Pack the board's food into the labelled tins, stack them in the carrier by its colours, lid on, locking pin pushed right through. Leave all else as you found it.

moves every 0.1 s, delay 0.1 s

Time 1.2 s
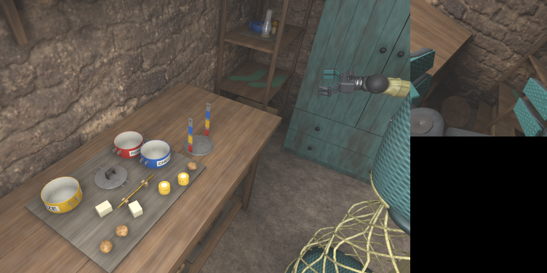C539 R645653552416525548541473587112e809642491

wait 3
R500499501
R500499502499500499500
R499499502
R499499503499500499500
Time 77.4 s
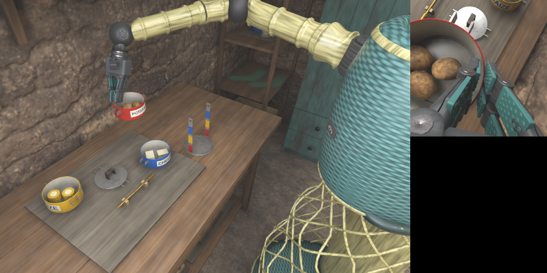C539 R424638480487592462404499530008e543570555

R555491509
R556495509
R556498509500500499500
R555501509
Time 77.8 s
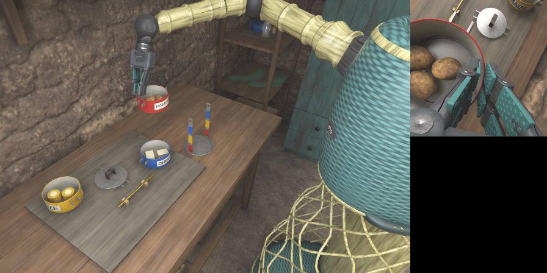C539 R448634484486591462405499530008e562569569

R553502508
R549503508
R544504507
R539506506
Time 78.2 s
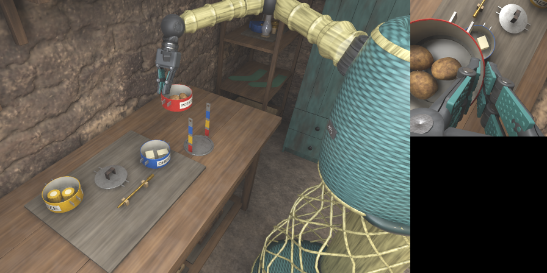C539 R469635488486592462405498531008e579571578

R534507504
R529508503500500499500
R523508503
R518507503
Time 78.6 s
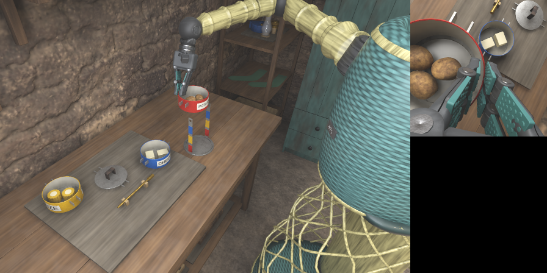C539 R483638491486592462405498531008e590574582

R514506502
R508503500
hold
R500499499500500499500
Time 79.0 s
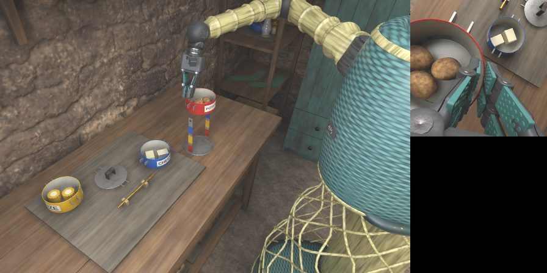C539 R488640492487592462405499531008e594575583

hold
hold
R499501499500503500500
R498505499500505500500
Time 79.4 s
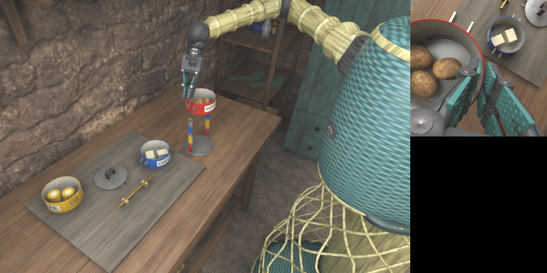C539 R488641492487592462405499531008e593575583

R499513499e499506500
R501519499
R501519499
R500514499
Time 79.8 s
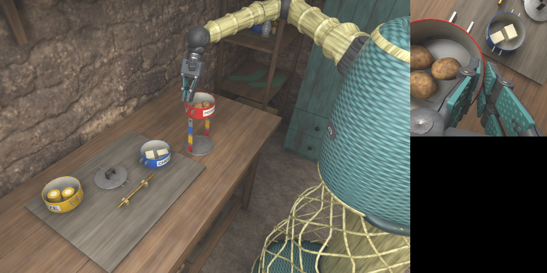C539 R487647492485592463406499535008e593577583

R501508499
hold
hold
hold
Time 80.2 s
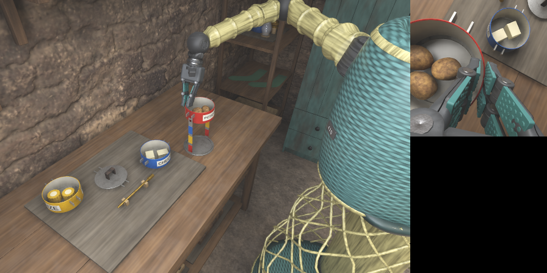C539 R487650492485592463406499535008e593578583

R500500499500501500500
R500501499
R501505499
R501508499
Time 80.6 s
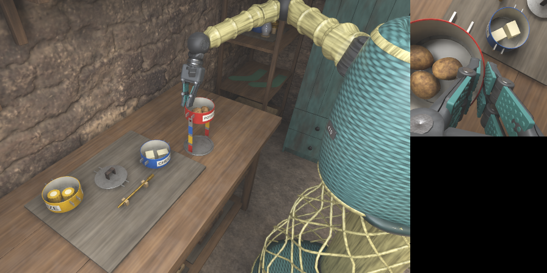C539 R487651492484592463407498536008e593578583

R501506499
hold
hold
hold
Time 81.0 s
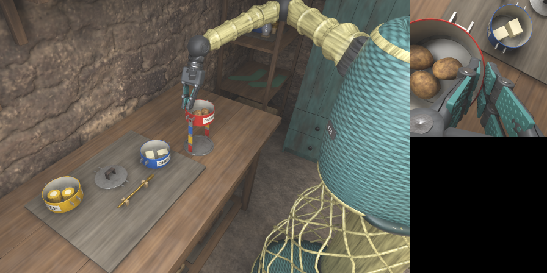C539 R488654492484592463407499536008e592578583

hold
R500508500
R500519500
R500530499
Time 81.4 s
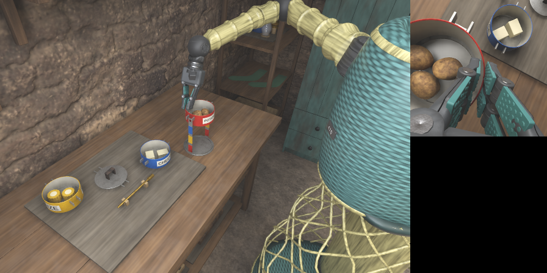C539 R488656492484592463407499536008e592579583

R500537500
R500540500
R501539500e491512498
R501537499
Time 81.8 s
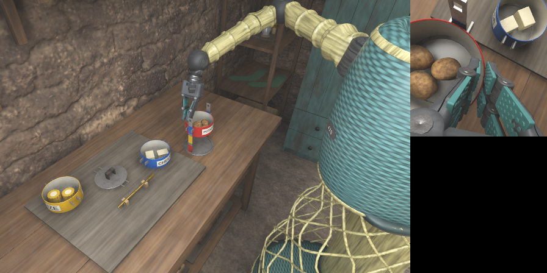C539 R487673492485592463407499536008e588583582

R501535499
R501527499
R501518500
R500512500
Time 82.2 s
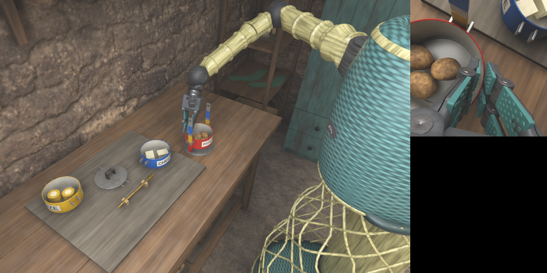C539 R487686491484592463407499536008e584586580

R500509500
R501505499
R501501499
hold
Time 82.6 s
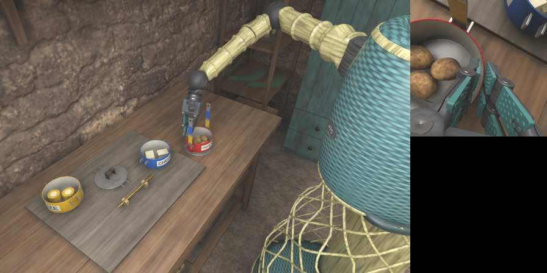C539 R487690492484592463407499536008e584587580

hold
R500499499501500500516
hold
hold
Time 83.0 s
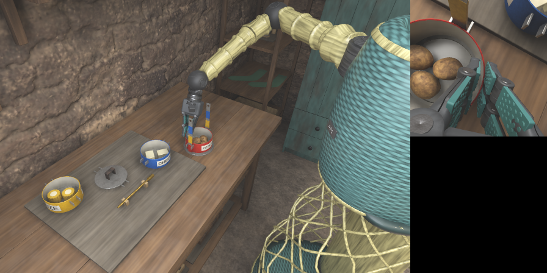C539 R487690491484592464407498536016e583587580

hold
hold
hold
R501488499
R500475499
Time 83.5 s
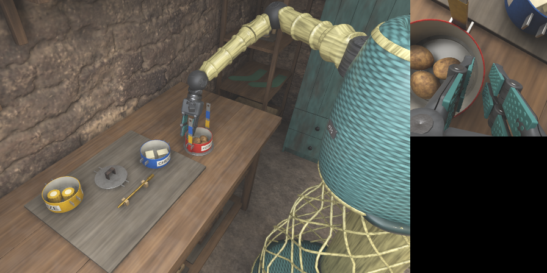C539 R488688491484592464407498536024e584586580

R494466496500502500500
R487465491499504500500
R474472481499508500500e482494494
R464481474499512500500
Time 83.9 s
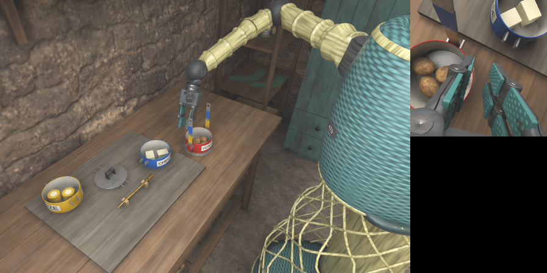C539 R482675488482592464409498542024e582583579

R459485471499513500500
R457484471499514501540
R459485471499514501540
R459485471499515501540
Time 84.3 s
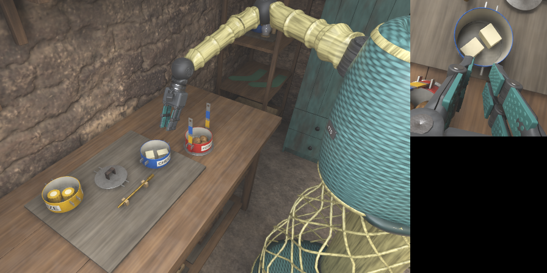C539 R464668475474591467420499560041e564579571

R457487471499515501500
R457489471499515501500e461495474
R458490471499514501500e462496472
R458492471499513501500e462498470
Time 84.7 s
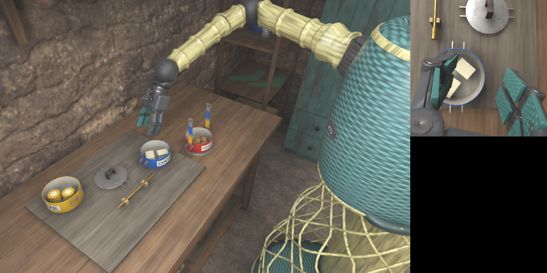C539 R446663462467590473435499576065e547576559

R457494471499513501500
R456497470499513501500
R457501470500513502500
R457503471500513502500
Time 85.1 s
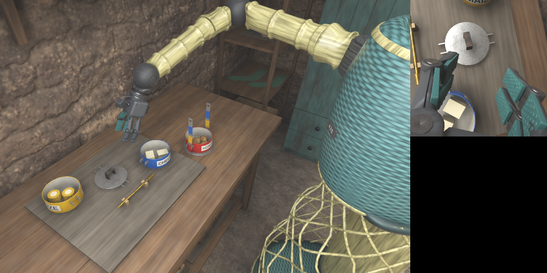C539 R427662449462590478450500587065e531575544

R457505471500513501500
R457506471500513501500
R456506471500513502500
R457507471500513502500e472511454
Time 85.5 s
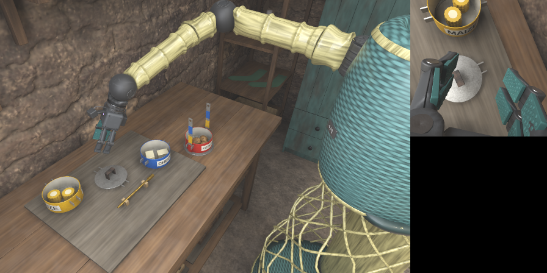C539 R408664436457589486468500595065e517577524

R458508472500513502500
R458509473500513502500
R461507475500511502500
R469508478500509501500
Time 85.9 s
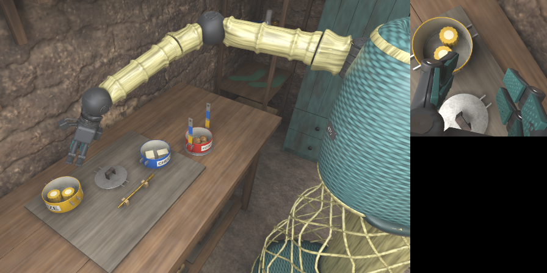C539 R391667424454589493486500599065e506582502

R477505485500507501500
R484503491500505502500
R492502497
hold
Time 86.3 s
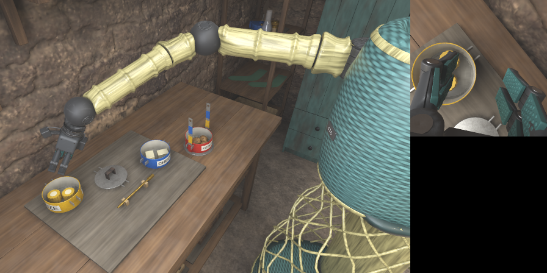C539 R383669419453588497493500600065e503585492

R500500501500500500500
hold
hold
hold
hold
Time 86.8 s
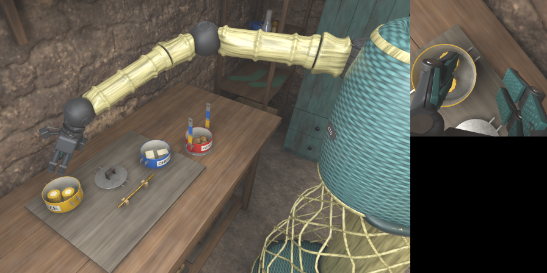C539 R383669419453588497493500600065e503585492

hold
R501500501
hold
R500500500
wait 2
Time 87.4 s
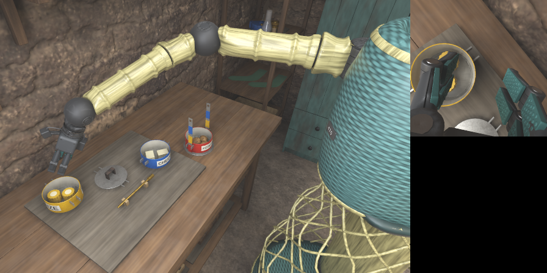C539 R383669419453588497493500600065e503585492

R500510499500500500461
R499522499
R499529499
R499529499
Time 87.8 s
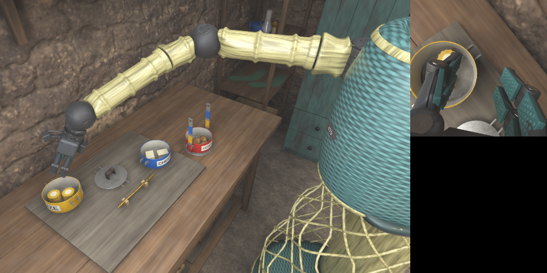C539 R383675419453588497493500600034e502590490

R500527499
R500523499500499501500
R501519499
R500514500
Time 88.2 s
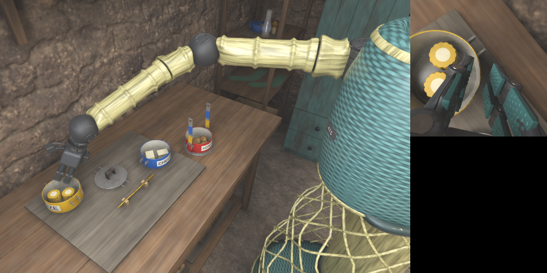C539 R383687419452588496492500600026e502596488

R500507500
hold
hold
R500500500500500500474
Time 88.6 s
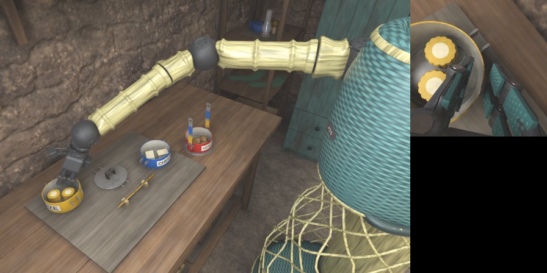C539 R383690419452588496492500600026e502597488

R500500500
hold
hold
hold
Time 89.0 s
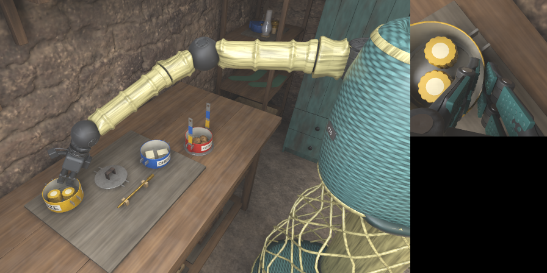C539 R383690419452588496492500600010e502597487

hold
hold
hold
R500499499
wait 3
R501486500
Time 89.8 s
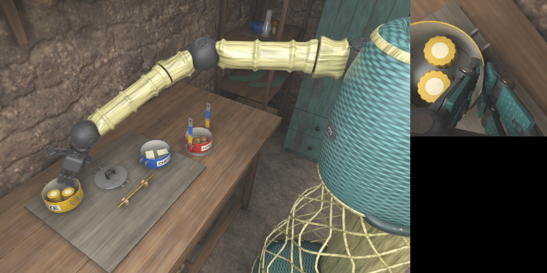C539 R383690418452588496492500600009e502597487

R501474500500501500500
R500465500500502500500
R501462499500504500500
R500455499500508500500
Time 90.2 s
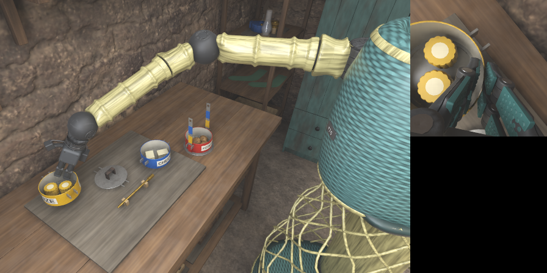C539 R383677419452588498496499600009e502589489

R500448500499512500500
R503444500499515500500e501469500
R507443503500516499500e502470501
R515447507500516499500e505466507
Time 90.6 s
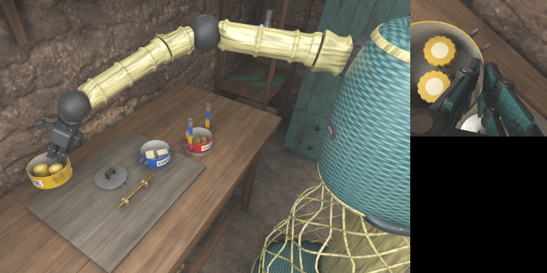C539 R384654419453588508516500599009e502575489

R525454512500516500500e509466517
R536463518499514500500e512468527
R543473523499513499500e516473534
R547482525500511499500
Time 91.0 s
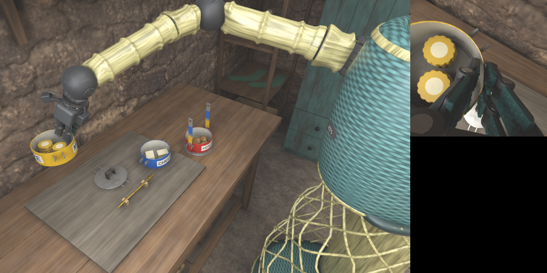C539 R398638427455587518537500593009e507561500

R548489524500510499500
R547494524500514499500
R547496524500517499500
R548498524500518499500
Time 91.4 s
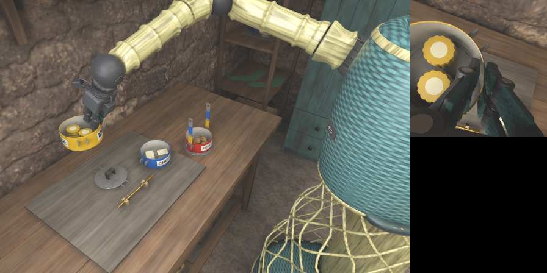C539 R418634438459587527554500584009e515554514

R550499525499517499500
R551500526499516499500e519496530
R552500526500515499500
R552501526500515499500
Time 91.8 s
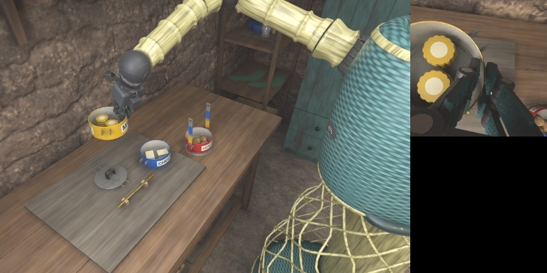C539 R439634449466587535572500569009e523551526

R551500525500515499500
R551500525500515499500
R552500526500515499500e522501527
R552500526500515499500
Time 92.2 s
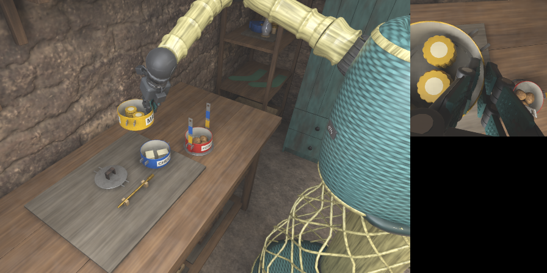C539 R461634461475587541586500552009e532550538

R551501525500516499500
R548502524500517499500
R545503522500518499500
R544503521500515499500
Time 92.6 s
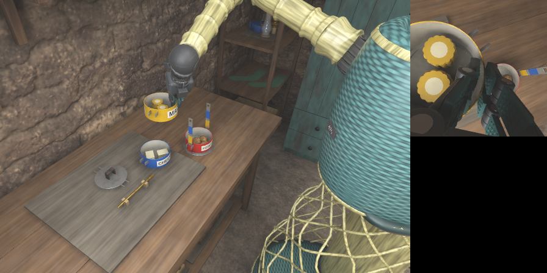C539 R482634472486588546596500530009e542550549

R543505521500511499500e524508524
R542506520500508500500e526510525
R539507519500506500500
R535508516500506499500
